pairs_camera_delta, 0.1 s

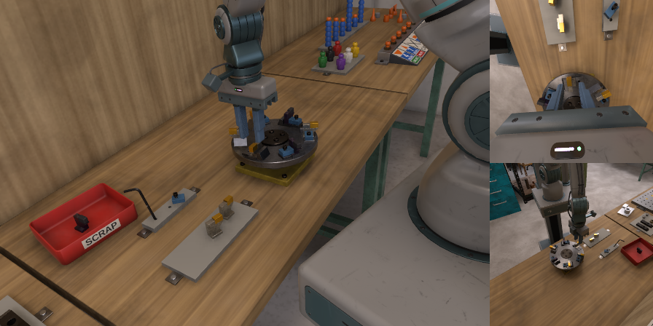R 14 -61 811, 11 83 54, -81 -24 54, 29. Base. Camera 525, -10 -83 -55

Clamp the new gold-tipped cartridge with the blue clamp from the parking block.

position x=-45 y=+4 z=-15 rotation rx=+1.6 ry=+9.5 rz=+6.3 grip=-1 | base forward=+0 left=+0 turn_left=+0.0
